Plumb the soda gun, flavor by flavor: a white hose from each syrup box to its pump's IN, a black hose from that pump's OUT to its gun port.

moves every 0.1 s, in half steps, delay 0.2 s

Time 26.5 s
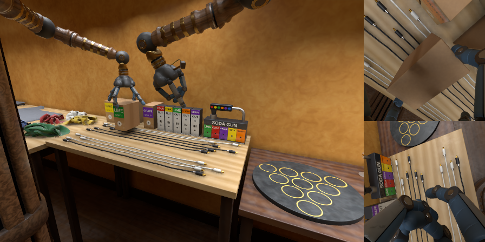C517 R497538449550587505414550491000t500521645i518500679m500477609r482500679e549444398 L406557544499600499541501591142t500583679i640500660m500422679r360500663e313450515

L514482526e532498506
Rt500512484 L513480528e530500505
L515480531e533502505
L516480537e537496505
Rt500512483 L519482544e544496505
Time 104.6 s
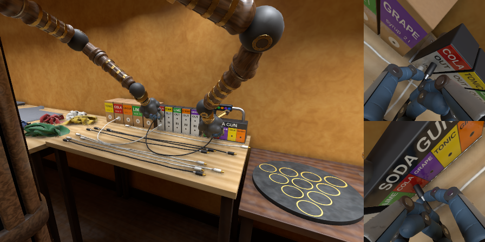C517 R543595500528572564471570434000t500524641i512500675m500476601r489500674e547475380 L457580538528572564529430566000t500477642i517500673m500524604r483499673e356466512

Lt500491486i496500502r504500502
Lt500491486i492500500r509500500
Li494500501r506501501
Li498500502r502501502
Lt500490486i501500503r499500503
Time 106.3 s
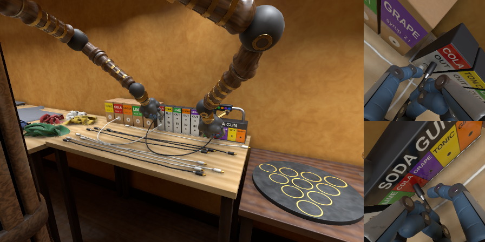C517 R543595500528572563471569434000t500524640i519500676m500476601r482500676e547475380 L457580538528572564529430566000t500477642i517500679m500524603r482500679e356466512

hold
Rt500508488
Lt500491487
hold
R497494498 L497494498
R492474487 L492476490
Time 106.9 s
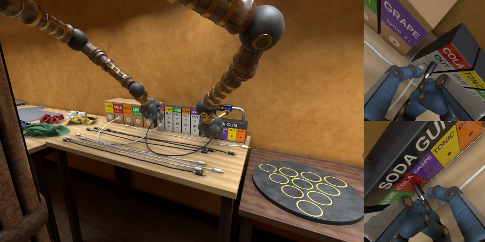C517 R543595500528572563471569434000t500524642i518500679m500475600r483500679e547475380 L457580538528572564529430566000t500477642i517500679m500524603r482500679e356466512

R488448475 L488458478
R482428462 L480450458
R479418452t500509487 L471452445t500490486
R483416441 L457462445500494500500t500490485e487486506
R491424437500504500500 L440474456503484499500t500490485e486496503
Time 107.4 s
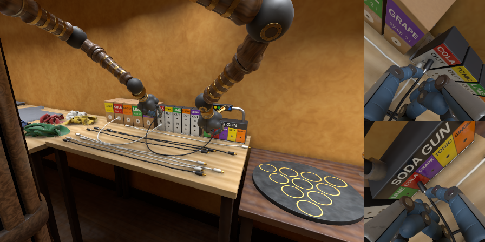C517 R540583494528572564471570434000t500524641i518500679m500476601r483500679e552464373 L454572532528572564529430566000t500477642i517500679m500524603r482500679e352460514

R502450449501520498500t500508487 L427492481506472499500t500491486
R511478464503540495500e494536480 L417508506507464500500
R517496470503550495500 L413516520507460500500
R523502472504552493500 L413516524507458500500
R528506473506550494500 L411516526509456501500
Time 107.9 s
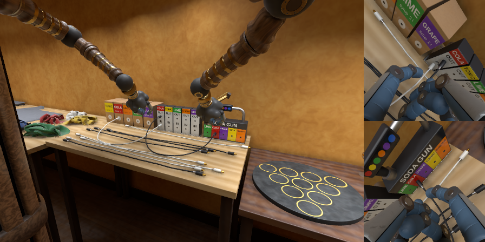C517 R541570480542570558460571442000t500524642i518500679m500475600r483500679e553463363 L436568526514569571514428568000t500477642i517500679m500524603r482500679e345464514

R530512472506552494500t500509487 L416518526509456501500t500490486
R531514478504552493500t500509487 L425524530509456501500
R530518484504552491500 L434534538509456501500t500490485
R533528490503550492500 L448542543507466500500e505540484
R534538499504546493500 L460546546506476502500
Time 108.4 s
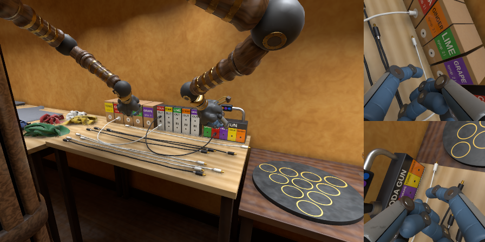C517 R551572472567566535442575469000t500524641i518500679m500476601r483500679e547480367 L414574534485564575487423563000t500477642i517500679m500524603r482500679e340476510

R537552510503538492500t500508488 L471548548503482502500
R536564521500530493500t500508487 L481552547503484502500t500491486
R535570530502526494500 L490552548504484501500
R529566533501522496500 L495550544503486499500t500491486
R515540522499512497500 L499530528
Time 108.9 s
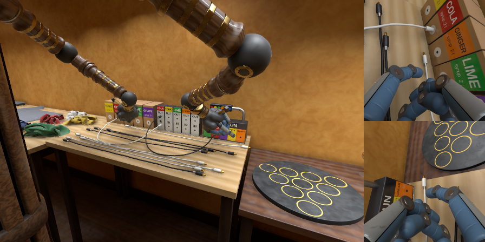C517 R562586474578561509439579493000t500524642i518500679m500476600r483500679e536496381 L405587548468560573476420555000t500477642i517500679m500524603r482500679e344485506

R501512506
R497498498
Lt500491485
Rt500509487
L497500501
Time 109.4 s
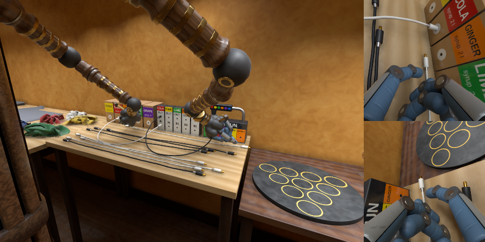C517 R565593477580560503440580497000t500524641i518500679m500476601r483500679e532499387 L405593552464560572473420553000t500477642i517500679m500524603r482500679e346488504

R499500502 L499502502t500491486
R498500503t500508488 Lt500491487
R499498502 L498500499
hold
hold
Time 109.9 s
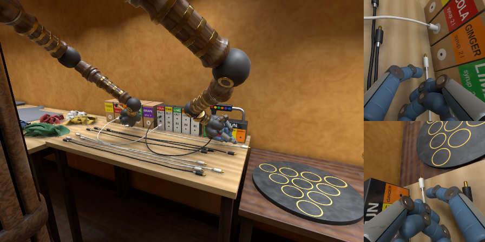C517 R566594478580560503440580497000t500524642i518500679m500476600r483500679e532499387 L405593553465560572473420553000t500477642i517500679m500524603r482500679e346488504

hold
R513506513501504513500 L506508528486498493500
R527514525501508524500 L514518552473498487500t500491486
R527518525501508524500t500509487 L510524547477500487500t500491485
R518522516501506517500t500509487 L505528525487500491500
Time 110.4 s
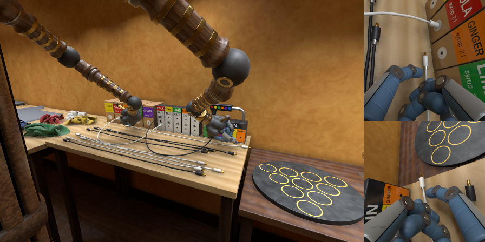C517 R569595481574567501433574499000t500524641i518500679m500476601r483500679e531499389 L407596558467568565470426561000t500477642i517500679m500524603r482500679e345487505

R507520507501504510500 L498524506493496496500t500491486e516510494
R500518500 L495518497498490499500
R499514494502508501500t500508487 L493510488501478498500t500491487
R498508489501518498500 L492504483501468498500
R496502488501526498500 L489500481500462500500
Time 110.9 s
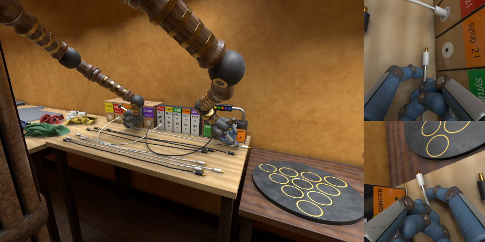C517 R571602483568573497427568504000t500524641i518500679m500476600r483500679e529501392 L407602560464573558461432562000t500477642i517500679m500524602r482500679e348490503

R493500486500528500500i500501499 L488500482500462500500
R493498481500526500500 L487500480500462500500i501500501r501499500
R494498477500522500500i501503500r500502499 L483498475500462500500t500491486r501498499
R501498477500518500500i502503501r500503499 L481498474500460500500t500491486i503499502
R509496479500512500500i503503502r500504499 L478498479500464500500r501497499
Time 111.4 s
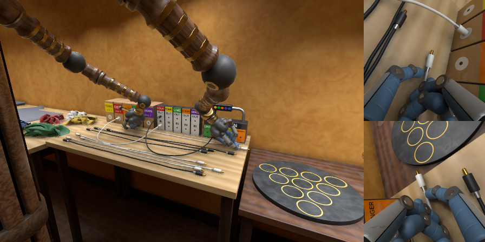C517 R571602478566573482430568521000t500524641i516500678m500476600r483499679e525503397 L403602554446573542442432544000t500477642i517501679m500524603r483501679e356495499

R517496485t500508487i505502503 L475498491499478502500r500499500
R524496489i506501504r499501501 L471496507t500491487i501498501r499500501e501496503
R524498492i506500503r498499502 L470498514500498500500i501498500r498501502e493494507
R523498491t500508488i505499503r499497502 L470498516i500498499r499502501
R521498490i503499501 L474498514i499499498
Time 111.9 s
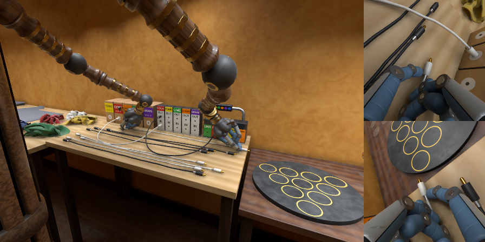C517 R575602475565573478431568525000t500524640i519500680m500476600r482502679e525503396 L397602553439573531435431533000t500477643i518500680m500524602r482499679e356496498

R520498492i500499500r501497500 L476498511
R512498493i497500498r501499499 L485498505i499501499
Ri495501496r501500499 L493498500i500501501r501500499
Ri495502496 Lt500491486
R497496501i498501499r500501500
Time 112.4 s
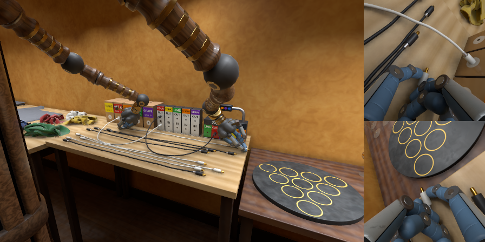C517 R579602473565573478431568525000t500524641i518499679m500475599r483499679e526502395 L393602556439573531435432533000t500477642i517499678m500524603r482501679e353495499

Ri501501502
Ri503500504 Lt500491487
R497496498i501500502 L497498498
Ri500499500
R498496496i500500499
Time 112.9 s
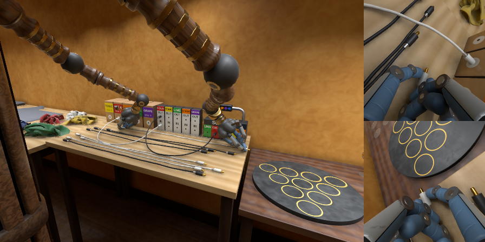C517 R579602473565573478431568525000t500524641i518500680m500475600r483500679e526502395 L393602556439573531435432533000t500477643i517499679m500524602r483500679e352495499

L497498498
Lt500491485
hold
hold
R497498501498510496500t500508487 L500498500502488504500t500491486
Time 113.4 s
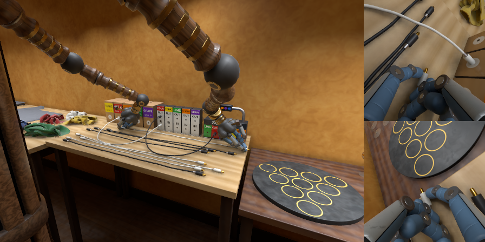C517 R579602473565573478431568525000t500524640i518500679m500476600r483500679e527502395 L392601555439573532435432533000t500477641i517499679m500524603r483500679e352495499

R498498503497518491500 L501500498503476507500t500491487
R495502504494518487500t500508488 L504502498503474509500
R496502502493514486500 L503504499504476512500
R496504499492508483500 L502506497508490517500
R496506499492502483500i499500500 L500508493507502522500
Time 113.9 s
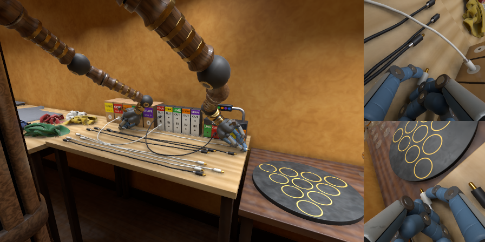C517 R579602473567567467440575530000t500524641i518500679m500475600r483500679e520503405 L393602556429568521435426519000t500477642i517500679m500525602r483501679e368497493

R494504498495500490500 Lr500498501
Ri499501500 L497504493502504504500t500490485i501498500
Rt500509488 L496504495
Rt500509487m500500510 Lr500499500
Rt500509486i500501499 Lr500499499
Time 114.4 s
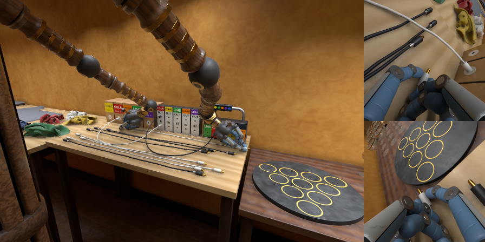C517 R580603473572560464447580528000t500523641i517500679m500476600r483500679e515504411 L393602555423560524443420517000t500477641i518500679m500524603r483500679e379499487

Rr500500499 Lt500490487i482500489r519500489
Rt500509487i501501498 Li481500489
hold
Rt500509488i500501500
Ri500500501 Lr516499490
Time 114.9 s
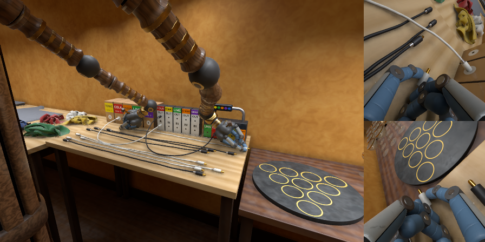C517 R580603473571560464447580528000t500524640i518501678m500475600r483500678e515504411 L393602555424560524443420517000t500477642i516500678m500525602r486500678e379499487

Rm500500510r500500501 Lt500490485
Ri499499501
hold
hold
Rt500509487
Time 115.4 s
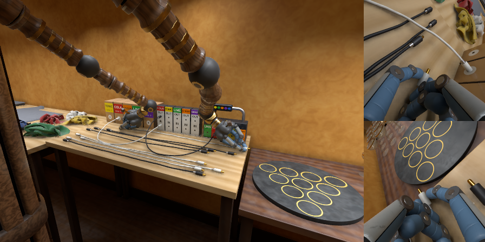C517 R580603473571560464447580528000t500524641i517500679m500475600r482500679e515504411 L393602556424560524442420517000t500477641i516500678m500524602r486500678e378499487

Rt500509486
Ri500500499
Rt500509487
Ri481500489r519500489
Rt500509488i481500489
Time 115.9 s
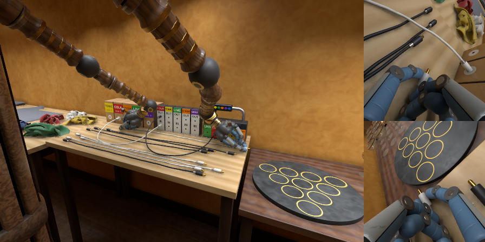C517 R580603473571560464447580528000t500524640i517500679m500475600r482500679e515504411 L393602556424560524443420517000t500477641i516500678m500524603r486500678e379499487

Ri481500488r519500488
Ri481501488r519500488
hold
Rt500509486
hold
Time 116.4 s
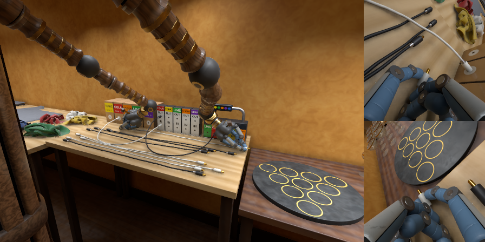C517 R580603473571560464447580528000t500524641i514500677m500476601r485500678e515504411 L393602556424560524443420517000t500477641i516500678m500524603r486500678e378499487

hold
R494502498
hold
hold
R491488499 L500488493
R488470497 L502472489
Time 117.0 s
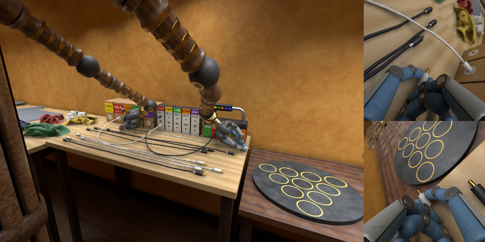C517 R580603473571560464447580528000t500524640i514500677m500475600r485500678e515504411 L393602555424560524443420517000t500477641i516500678m500525602r486500678e378499487

R487454487e529484481 L497456483
R481448471 L490450472
R471458443500500500500 L485460461498502499500e449484531
R464470417501500503500 L484472456
R457480398501498503500e547492406 L483480453498504496500
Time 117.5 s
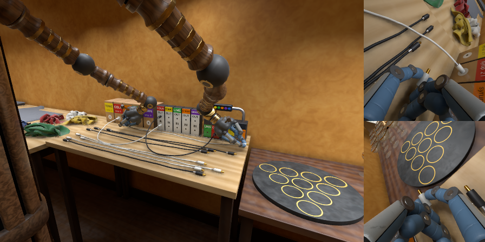C517 R576594469572560465447580527000t500524640i514500677m500475600r485500678e525502398 L393594551424560525443420518000t500477641i516500678m500524602r486500677e364495496

R451484384501498503500e546484401 L484486449498506496500
R447488377501498506500e534492393 L482486447496506495500e456496512
R444488375500500507500e521498387 L480486446496506495500e463484516
R445486373500500507500e515496390 L482484447496506495500e470474521
R445486373501500506500 L482486447496504495500e477470521
